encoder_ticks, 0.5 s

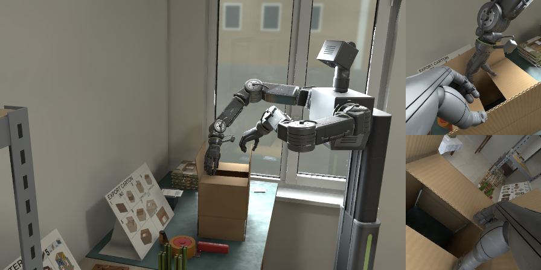R joints 99 28 -131 79 -33 28 120, 573 -91 1073, 0 0 -100, 31 95 0, 81, tips 13 -9 103, 18 89 104, 3 90 105, -10 90 102, -24 88 86. L joints 85 35 -89 128 49 -71 91, 433 -17 1200, -6 -29 -95, -97 24 -2, 23, tips 13 -21 105, 17 -57 105, 3 -57 105, -10 -57 102, -23 -59 92. Torso joints 922. Base. Camera 803 1620 1714, -10 -96 -26, -100 9 2
3173,2362,553,2942,1670,2365,3416,81,13,-9,103,18,89,104,3,90,105,-10,90,102,-24,88,86,3020,2445,1034,3510,2610,1244,3087,23,13,-21,105,17,-57,105,3,-57,105,-10,-57,102,-23,-59,92,922,0,0,2048

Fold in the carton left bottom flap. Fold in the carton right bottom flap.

3171,2363,553,2941,1670,2366,3415,81,13,-13,102,18,89,104,4,89,106,-10,90,102,-24,88,86,3011,2446,1035,3519,2595,1244,3106,23,13,-22,105,17,-57,105,3,-57,105,-11,-57,102,-24,-60,92,922,0,0,2048
